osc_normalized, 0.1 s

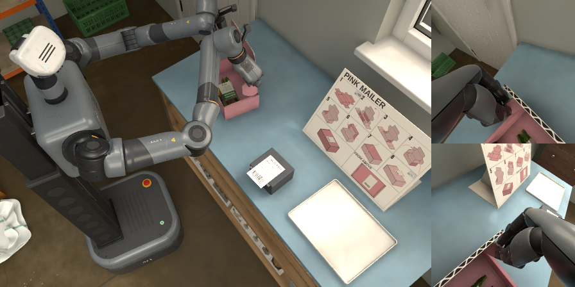R 681 -19 203, 13 32 -94, 35 -90 -25, 0, tips 17 38 124, 24 53 125, 6 52 123, -14 43 56. L 683 222 200, 14 -31 -94, -32 -91 26, 0, tips 17 -37 123, 24 -52 124, 6 -52 123, -14 -42 56. Base. Camera 253 -836 1288, 15 49 -86, 91 -40 -7

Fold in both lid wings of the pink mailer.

[-0.015, 0.010, -0.001, 0.042, -0.020, -0.097, 1.00, 0.000, 0.000, 0.000, 0.000, 0.000, 0.000, 0.000, 0.000, 0.000, 0.000, 0.000, 0.000, -0.014, -0.009, -0.002, -0.046, -0.022, 0.099, 0.99, 0.000, 0.000, 0.000, 0.000, 0.000, 0.000, 0.000, 0.000, 0.000, 0.000, 0.000, 0.000, 0.000, 0.000, 0.000]
